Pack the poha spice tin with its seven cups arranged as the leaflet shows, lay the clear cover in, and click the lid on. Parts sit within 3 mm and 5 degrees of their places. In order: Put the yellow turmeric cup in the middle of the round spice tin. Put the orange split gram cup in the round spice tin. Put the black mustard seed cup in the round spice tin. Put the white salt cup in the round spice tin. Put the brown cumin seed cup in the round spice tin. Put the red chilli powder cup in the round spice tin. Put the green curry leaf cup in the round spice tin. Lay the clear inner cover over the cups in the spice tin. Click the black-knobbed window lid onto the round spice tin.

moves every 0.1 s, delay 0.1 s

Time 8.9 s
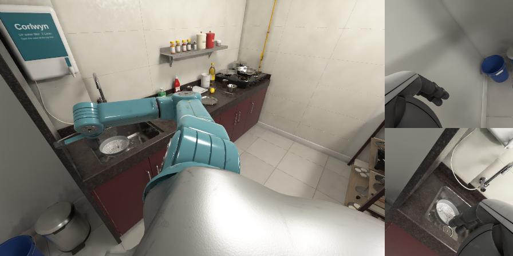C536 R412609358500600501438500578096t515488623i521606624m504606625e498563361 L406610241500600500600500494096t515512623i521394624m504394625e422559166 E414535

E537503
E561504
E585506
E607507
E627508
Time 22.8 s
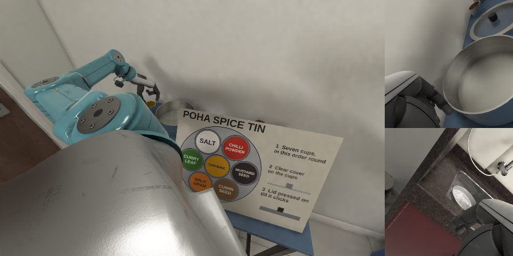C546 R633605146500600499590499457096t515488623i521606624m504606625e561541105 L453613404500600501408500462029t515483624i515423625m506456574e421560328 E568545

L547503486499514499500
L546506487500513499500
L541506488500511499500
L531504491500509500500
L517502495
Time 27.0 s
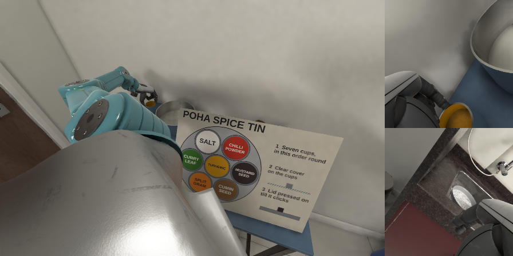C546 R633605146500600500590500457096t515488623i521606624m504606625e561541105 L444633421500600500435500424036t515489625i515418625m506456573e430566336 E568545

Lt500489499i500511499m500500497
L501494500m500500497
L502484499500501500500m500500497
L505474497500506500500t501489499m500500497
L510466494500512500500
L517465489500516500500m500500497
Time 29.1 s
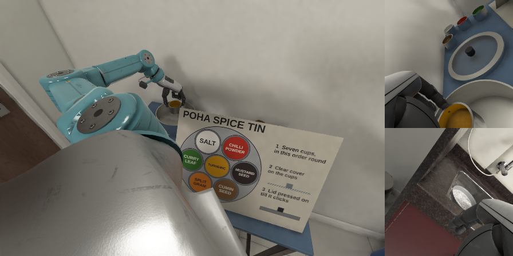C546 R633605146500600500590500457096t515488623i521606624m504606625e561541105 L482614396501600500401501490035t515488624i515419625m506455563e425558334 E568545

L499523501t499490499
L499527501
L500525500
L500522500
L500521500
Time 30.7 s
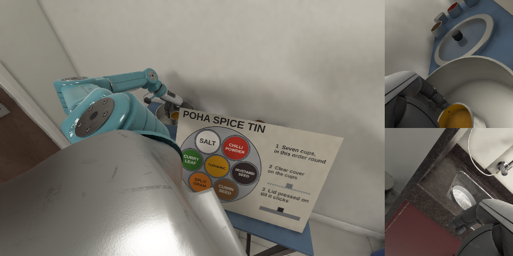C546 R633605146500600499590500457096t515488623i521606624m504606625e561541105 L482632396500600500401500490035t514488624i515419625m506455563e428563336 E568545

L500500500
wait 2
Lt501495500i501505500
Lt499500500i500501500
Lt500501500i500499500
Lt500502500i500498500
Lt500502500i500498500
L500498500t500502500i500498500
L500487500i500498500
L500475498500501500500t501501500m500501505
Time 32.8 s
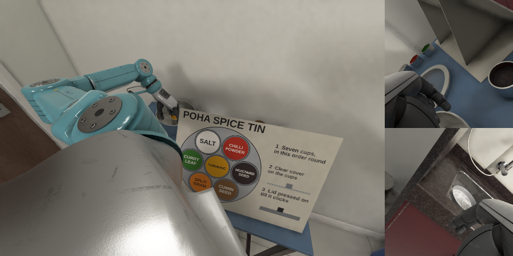C546 R634605146500600499590500457096t515488623i521606624m504606625e561542105 L478619373500600501407499537041t515492624i515415625m506456574e419560326 E568545

L495506468499518500500
L495507468499519500500e494502490
L495507468499519500500e496504492
L496507469500519500500e496500493
L496506468500519500500e496497494
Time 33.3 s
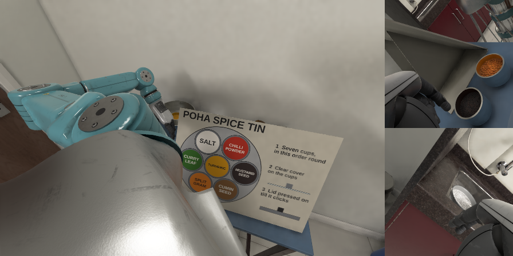C546 R633605146500600500590500457096t515488623i521606624m504606625e561542105 L475622356500600500425500566041t515492624i515415625m506456574e416561321 E568545

L496506468499519500500e495497493
L497506468499519500500e497499495
L498504468500519500500e497495496
L499503467500519500500e499484501
L499502467499518500500e499484503
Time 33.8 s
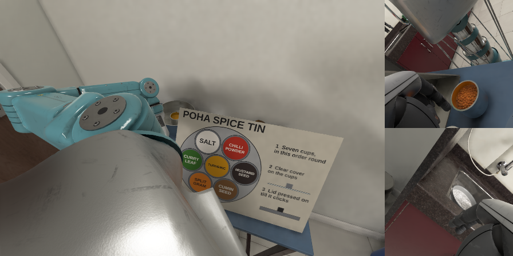C546 R633605146500600500590500457096t515488623i521606624m504606625e561542105 L473625339500600501452500588041t515492624i515415625m506456574e414559317 E568545

L500501470499516500500e499489502
L501500476500513500500e500489503
L500500486500507500500e502492504
L500500495e501496502
Le501499501
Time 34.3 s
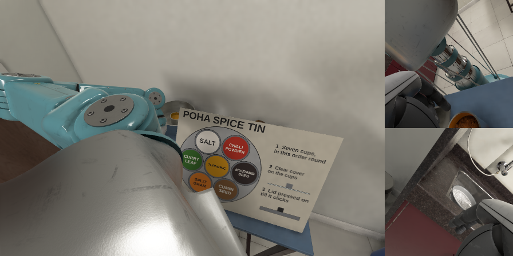C546 R633605146500600500590500457096t515488623i521606624m504606625e561541105 L473625325500600501476499597041t515492624i515415625m506456574e413552319 E568545

hold
hold
L500508500t500504500i500495500
L501516500
L501518501t500504500
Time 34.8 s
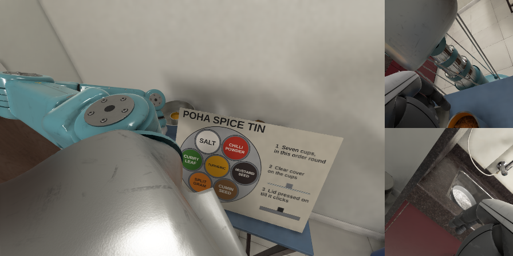C546 R633605146500600500590500457096t515488623i521606624m504606625e561541105 L473628325500600500476500597043t515493624i515413625m506456574e414552319 E568545

L501515500
L500509500
hold
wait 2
Lt500495500i500505500
Lt500489500i500511500
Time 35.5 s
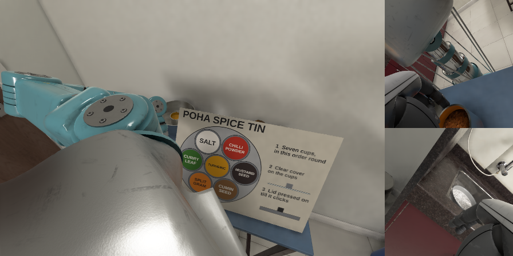C546 R633605146500600499590500457096t515488623i521606624m504606625e561541105 L474633325500600500476500597047t515496624i515410625m506456574e415553321 E568545

Lt500489500i500512500
Lt500498500i500502500
Lt501495500i501505500m500500498
Lt501491499i501509499m500500497
L500494501m500500497
L499483502t501489499i501511499m500500497e497499494
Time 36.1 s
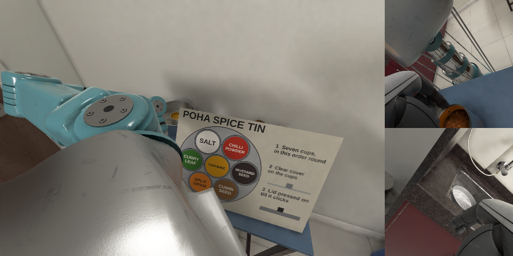C546 R633605146500600499590500457096t515488623i521606624m504606625e561541105 L473633325500600500476500597035t515488624i515419625m506456572e415553321 E568545

L499473507500498500500t500488499m500500497
L501469515500494500500m500500497
L502473520499489500500m500500497
L502481521499485500500
L502487521500482500500m500500497
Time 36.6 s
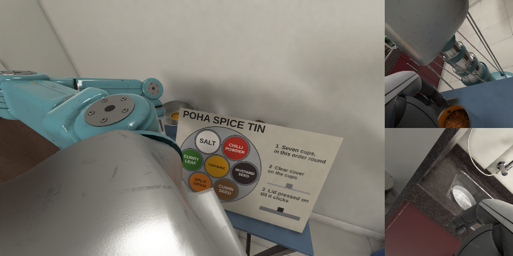C546 R633605146500600499590500457096t515488623i521606624m504606625e561541105 L474619332501600500465500594034t515487624i515419625m506456568e413551319 E568545

L503489521500481500500e498502496
L504491522500481500500m500500497e499505497
L504493522500481500500
L504494522500481501500
L504494522500482500500m500499498
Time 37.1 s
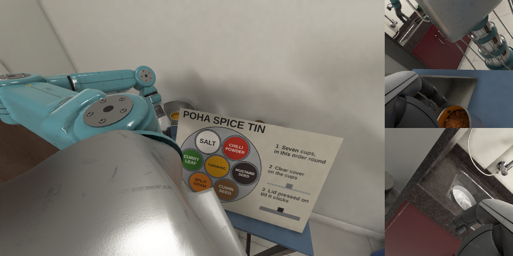C546 R634605146500600499590500457096t515488623i521606624m504606625e561542105 L475615343500600499435501576034t515487624i515419625m506456564e413552317 E568545

L505496523501482500500
L505497523501481500500
L505497523500481500500
L505497523500481500500
L505498523501482500500
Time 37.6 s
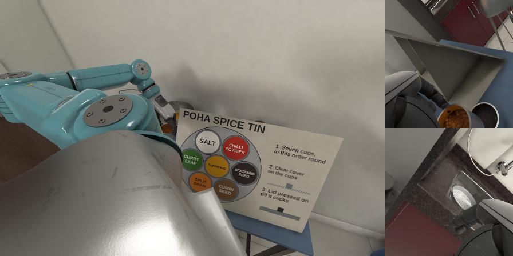C546 R634605146500600500590500457096t515488623i521606624m504606625e561542105 L478613355500600499413500550035t515487624i515419625m506455563e413552318 E568545

L505499522501482500500e501504501
L506499522500481500500
L506500523500481500500
L506501523501482500500
L506501522501482500500
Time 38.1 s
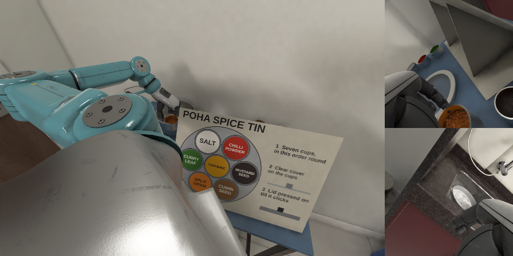C546 R633605146500600500590500457096t515488623i521606624m504606625e561541105 L481612367500600499402500518035t515487624i515419625m506455563e414553320 E568545

L506501522500481500500
L507502522500481500500
L507503521501483500500
L506503518501485500500
L504502512501489500500
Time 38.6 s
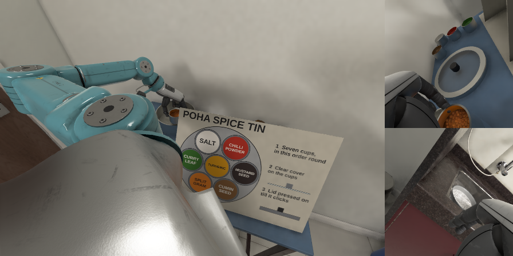C546 R633605146500600499590500457096t515488623i521606624m504606625e561541105 L484613379500600500401500485035t515487624i515419625m506455563e416551324 E568545

hold
hold
hold
L500512499
L500524497t502489499
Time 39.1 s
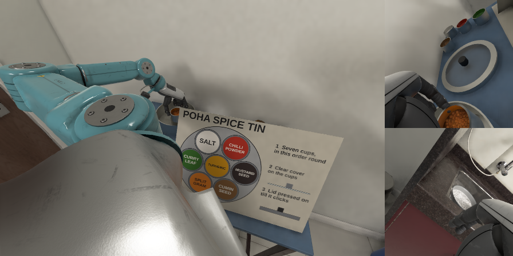C546 R633605146500600500590500457096t515488623i521606624m504606625e561541105 L485614381500600500402500478035t515487624i515419625m506455562e417550325 E568545

L501527498
L500524499
L500523500
L500521500
L500517500
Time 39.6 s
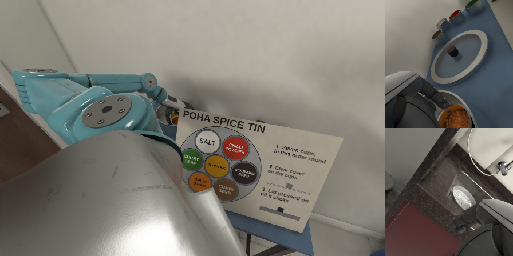C546 R633605146500600500590500457096t515488623i521606624m504606625e561541105 L485628380500600500402500478035t516487624i515419625m506455563e418554326 E568545

L500511500
L500506500
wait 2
Lt499492499i500508499
Lt500497500i500503500
Lt500501500i500499500
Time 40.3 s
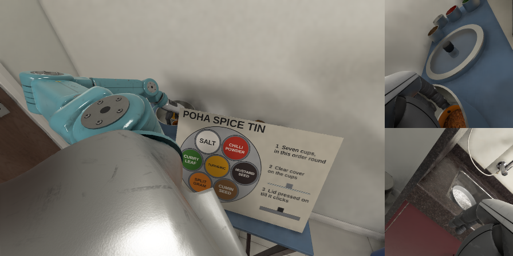C546 R633605146500600500590500457096t515488623i521606624m504606625e561541105 L485632380500600500402500478037t516489624i515418625m506455563e419556327 E568545

Lt500501500i500499500
Lt500502500i500498500
L500498500t500502500i500498500
L500486500t500503500i500497500
L500474498500501499500t500502500i500498500m500500501e495495494
L499469490499506499500t500501500m500501506e492495489
L498472481499511500500
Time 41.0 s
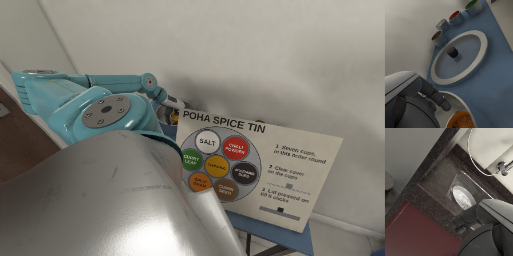C546 R634605146500600499590500457096t515488623i521606624m504606625e561542105 L485625379501600500402501480041t516492624i515415625m506455563e418554326 E568545

L498483474500515500500t499500500m500500506
L498494470500518500500m500500506
L497501469500520500500m500500505
L496505469499520500500m500500504
L496507469499519500500m500500502
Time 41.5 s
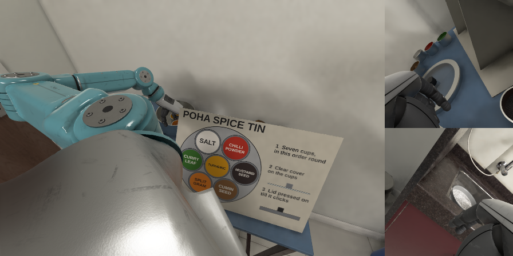C546 R633605146500600500590500457096t515488623i521606624m504606625e561541105 L484619365500600501401500510041t515492624i515415625m506456573e414553320 E568545

L496508469499519500500
L495510469500520500500
L494510470500519500500
L494509474499517500500
L495507480499514500500e499504497
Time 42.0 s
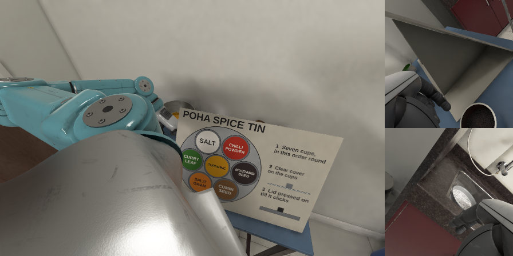C546 R633605146500600500590500457096t515488623i521606624m504606625e561541105 L481624349501600500410500544041t515492624i515415625m506456574e412554316 E568545

L497504488
L500501496500502500500
hold
L500500500
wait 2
L500508500t500503500i500497500
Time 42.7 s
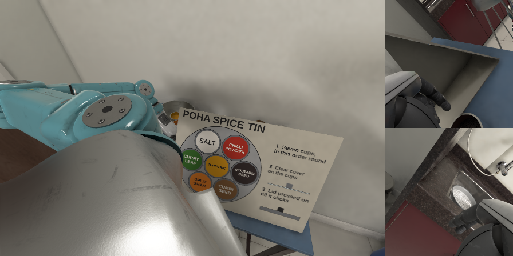C546 R633605146500600500590500457096t515488623i521606624m504606625e561541105 L480625344501600500415501552041t515492624i515415625m506456574e412554315 E568545

L500516500t500504500i500495500
L500519501i500496500
L500516501
L500509500
hold
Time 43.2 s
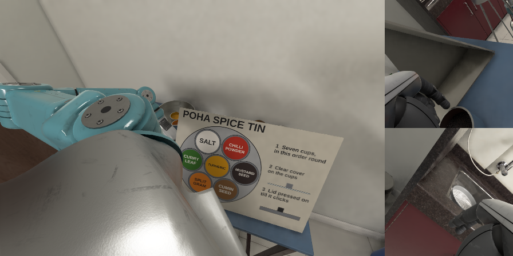C546 R633605146500600499590500457096t515488623i521606624m504606625e561541105 L480632345501600500415501552047t515495624i515411625m506456574e413557317 E568545

hold
L500500500t500498500i500503500
Lt500492500i500508500
Lt500489500i500512500
Lt500497500i500503500
Lt501494500i501506500m500500498
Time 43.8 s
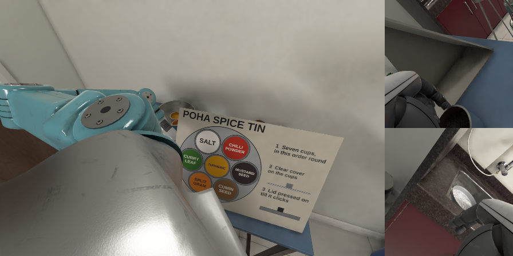C546 R633605146500600500590500457096t515488623i521606624m504606625e561541105 L480633345501600500415501552038t515490625i515418625m506456574e413557317 E568545

Lt501490499i501509499m500500497
L500498500
L501488503t500489499i500511499m500500497
L502476508500500501500m500500497
L506466519i501511499m500500497
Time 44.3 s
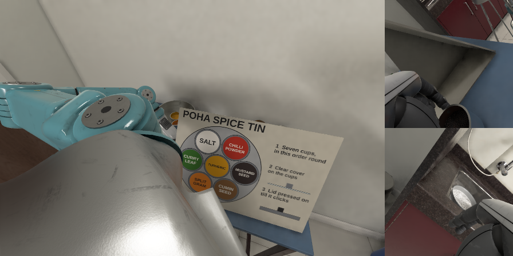C546 R633605146500600500590500457096t515488623i521606624m504606625e561541105 L480629346501600500415501552035t515488624i515419625m506456570e413556317 E568545

L508463529500499500500m500500497
L507473528500492500500
L505485519500485500500m500500497e500500500
L503492513500481500500
L503493512501480500500m500500497
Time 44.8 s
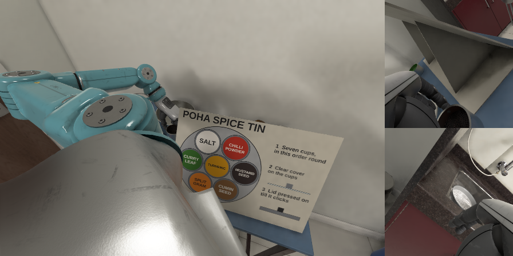C546 R633605146500600499590500457096t515488623i521606624m504606625e561541105 L483616357500600500408500539035t515488624i515419625m506456566e415553321 E568545

L503494512500480500500
L502495512500480500500
L502495511500480500500m500499499
L503495511501481500500
L503495512501481500500
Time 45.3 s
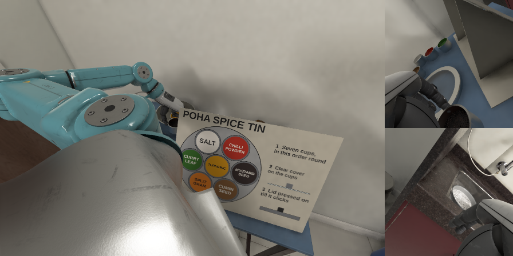C546 R633605146500600499590500457096t515488623i521606624m504606625e561541105 L485613363500600499400500503035t515488624i515419625m506456563e413550318 E568545

L503495513500480499500e498494497
L502495512500480499500e498493497
L502496512500480500500e499491499
L503496512500480500500
L503496513501481500500
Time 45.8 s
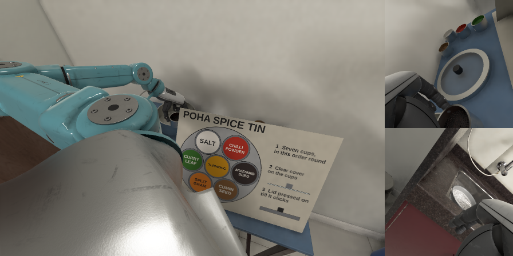C546 R634605146500600499590499457096t515488623i521606624m504606625e561542105 L486611370500600499405500468035t515488624i515419625m506455563e412546317 E568545

L503496512501481500500
L503497512500480500500
L503497513500480500500e503496505
L503498513500480500500e502502505
L502498513500480500500e503505506
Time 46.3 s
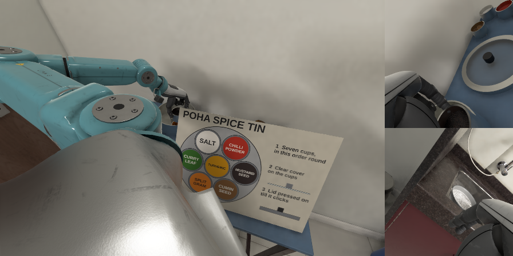C546 R633605146500600499590500457096t515488623i521606624m504606625e561541105 L488609377500600500423500437035t515488624i515419625m506455563e414540319 E568545

L502498512500480500500e504506507
L503498512500480500500e506509509
R500500500 L503498513500480500500e506510510
L503499513501480500500
L503500513501480500500
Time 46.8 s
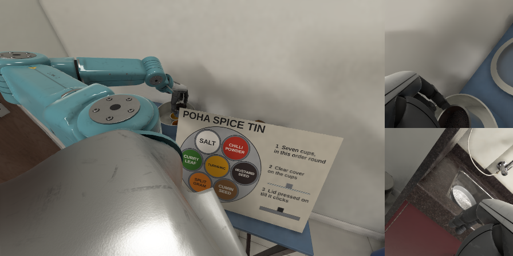C546 R633605146500600500590500457096t515488623i521606624m504606625e561541105 L489608384500600500450500413035t515488624i515419625m506455563e416544323 E568545

L503500513500480500500
L503500513500480500500
L502500513500480500500
L502500513500480500500
L503501513500480500500
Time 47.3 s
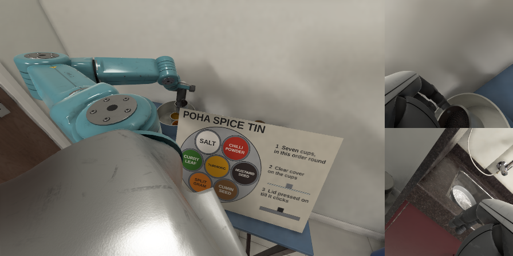C546 R633605146500600499590500457096t515488623i521606624m504606625e561542105 L490609391500600500485500401035t515488624i515419625m506455563e421547331 E568545

L503502512500480500500e517506517
L503502512500480500500
L503502512500481500500
L503503513500481501500
L502504513500480501500
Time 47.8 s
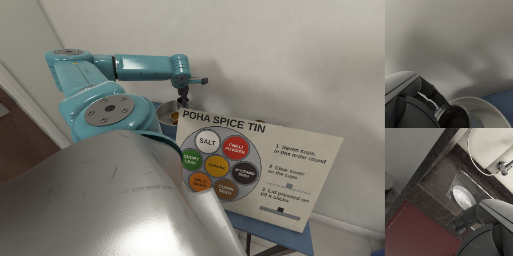C546 R633605146500600500590500457096t515488623i521606624m504606625e561541105 L491609397501600500521500402035t515488624i515419625m506455563e430548340 E568545

L502504512500480501500
L502504512501481500500t501489499
L502505512501481500500
L502506511500481500500
L502506509500483500500
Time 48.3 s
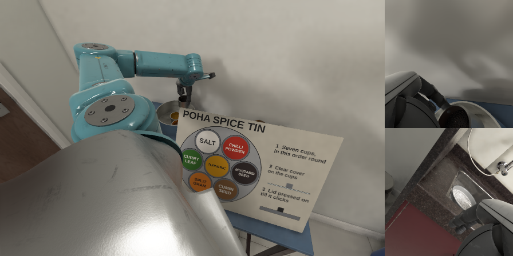C546 R633605146500600499590500457096t515488623i521606624m504606625e561541105 L493612404500600500555500416035t515488624i515419625m506455563e441548348 E568545

L502505507500486500500
L501502505500492501500
hold
hold
hold
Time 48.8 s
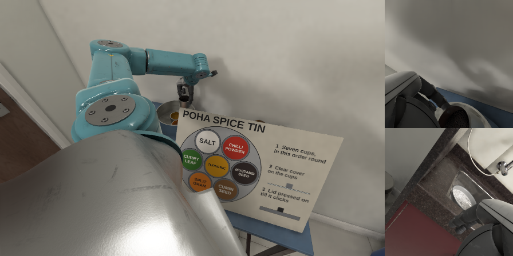C546 R633605146500600499590500457096t515488623i521606624m504606625e561541105 L493613406499600500568500427035t515488624i515419625m506455563e449547352 E568545

L500502499
L501505498
L502513499
L502520501
L501524502
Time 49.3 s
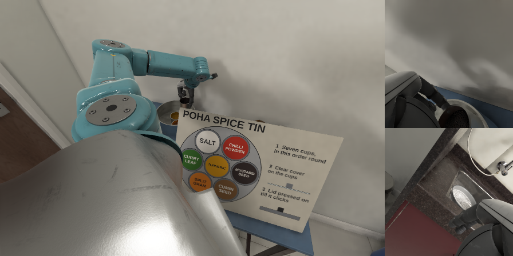C546 R633605146500600500590500457096t515488623i521606624m504606625e561541105 L494617406499600500568500426035t515488624i515419625m506455563e450547353 E568545

L500523501500499499500
L500523500
L500521500
L500517500
L500511500
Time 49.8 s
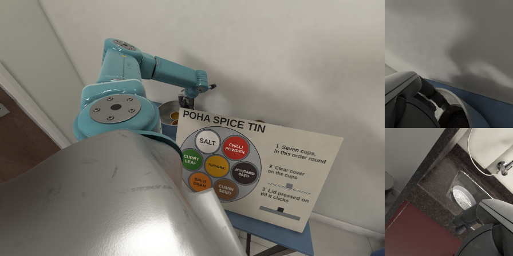C546 R633605146500600499590500457096t515488623i521606624m504606625e561541105 L494629407500600500568500427035t515488624i515419625m506455563e454548354 E568545

L500506500
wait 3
Lt501495500i500505500
Lt500499500i500500501
Lt500501500i500499500
Lt500502500i500499500
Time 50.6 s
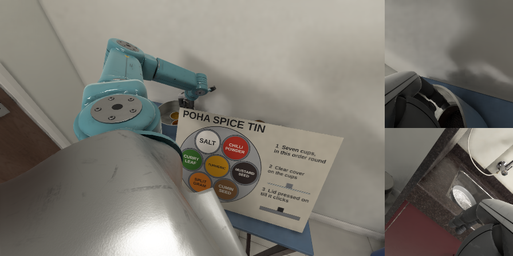C546 R633605146500600500590500457096t515488623i521606624m504606625e561541105 L494632407500600500568500427036t515488625i515418626m506455563e455549355 E568545

Lt500502500i500498500
L500498500t500503500i500498500
L501486500t500502500
L503473499501501500500m500501504
L510467496501505500500i500499500m500500506
L519468492500510500500m500500506
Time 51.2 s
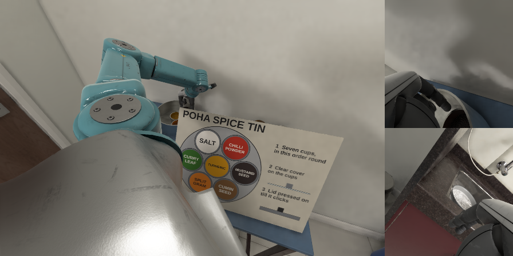C546 R633605146500600499590500457096t515488623i521606624m504606625e561541105 L494626406500600500568500427041t515492625i515416626m506456564e453548354 E568545

L529478489499515501500m500500506
L535489486500518501500m500501505
L539498485500519500500m500501504
L539501485500519500500
L539504485500519500500m500500501
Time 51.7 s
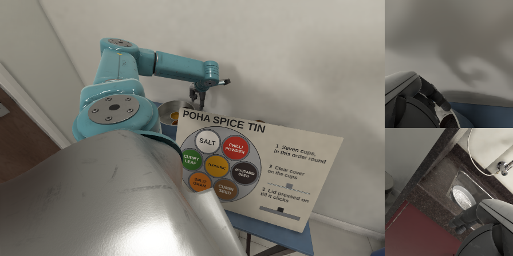C546 R633605146500600499590500457096t515488623i521606624m504606625e561541105 L509616400500600501546501411041t515492624i515415626m506457573e454547355 E568545

L539505485500520499500
L538506485499520499500
L538506486499519500500e520498506
L539506487500519500500e522496505
L539505487500519499500
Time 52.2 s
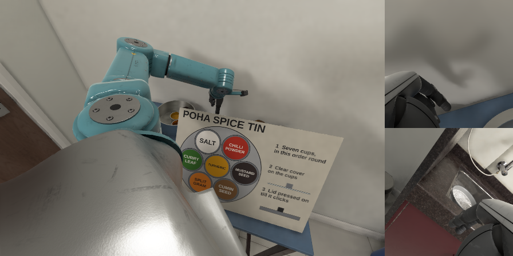C546 R633605146500600499590500457096t515488623i521606624m504606625e561541105 L530619393500600500512500401041t515492624i515415626m506457574e464548357 E568545

L538507487500519500500
L539507488500519500500
L540506488500519499500
L539505488500519499500
L539505488500519500500
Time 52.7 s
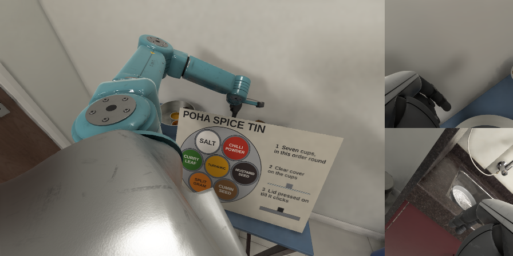C546 R633605146500600499590500457096t515488623i521606624m504606625e561541105 L551622386500600500477500403041t515492624i515415626m506457574e477547359 E568545

L539505489500520500500
L540504489500520499500
L540503490500519499500
L540502490500519499500e528500496
L540503490500519499500e529499494
